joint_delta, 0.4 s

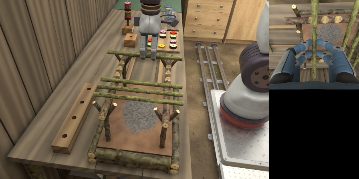R joints 8 0 127 0 54 -98, 647 -51 1059, 0 0 -100, -1 100 0, 8, tips 19 -11 146, 18 14 146, -18 12 147, -18 -12 146. Torso joints 397. Camera 590 629 1435, 12 -78 -62, -99 -16 0

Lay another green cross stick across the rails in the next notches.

R389513530508457606492t500516493i500477489m500476488r500522489
